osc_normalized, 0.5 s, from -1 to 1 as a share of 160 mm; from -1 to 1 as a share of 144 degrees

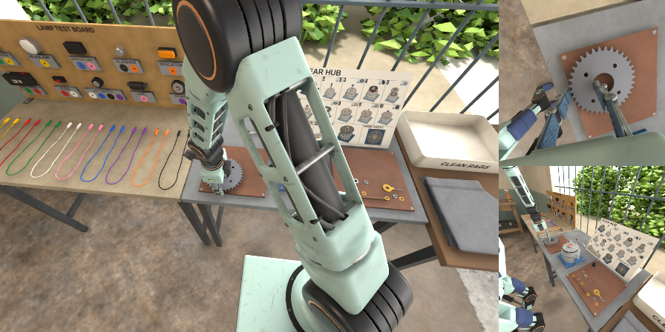R 373 289 32, 16 0 -99, 99 1 16, 53. Base. Camera -8 143 710, 57 6 -82, 11 -99 0

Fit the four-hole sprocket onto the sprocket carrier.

[0.008, -0.035, 0.223, -0.001, -0.001, -0.016, 0.36, 0.000, 0.000, 0.000]
